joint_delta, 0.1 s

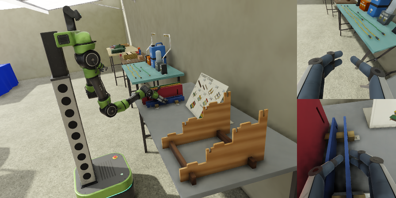R joints -17 4 98 27 -47 88, 650 -51 42, 76 -10 -64, -14 -99 -1, 16, tips 0 -16 145, 12 17 147, -12 16 146. L joints 82 6 137 59 -99 79, 282 648 271, 44 69 -57, 85 -53 0, 19, tips 0 18 146, 12 -18 146, -12 -17 147. Torso joints 518. Base. Camera -17 -1588 692, 30 89 -35, 93 -36 -12

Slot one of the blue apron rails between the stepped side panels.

R499501499497501502491t500504501i500495500m500495500 L500500500500500500499t500500500i500500500m500500500 B500500500
